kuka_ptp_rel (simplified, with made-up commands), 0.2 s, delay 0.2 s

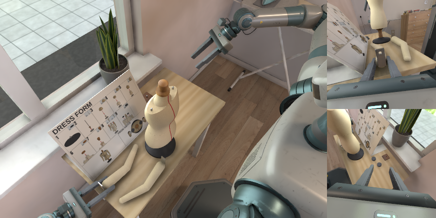R joints 122 83 -124 126 -78 45 -15, 526 -328 273, 41 53 -74, 79 -62 0, 59. L joints 23 41 -22 65 -61 96 -102, 520 293 17, -14 -96 -26, -99 14 0, 39. Torso joints 685. Base. Camera 194 383 948, 34 -48 -81, -79 -62 4

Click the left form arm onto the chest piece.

L: PTP_REL {A1 -0.03, A2 1.46, A3 0.57, A4 3.80, A5 1.26, A6 -0.22, A7 3.25}
L: GRIP(29.7)
